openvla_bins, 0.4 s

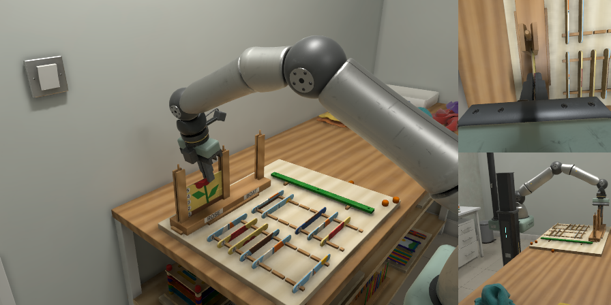R -55 64 998, 21 80 57, 73 26 -63, 3. Base. Camera 593, -2 -92 -40

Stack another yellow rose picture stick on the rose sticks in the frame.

128 128 128 128 128 128 46 128 128 128
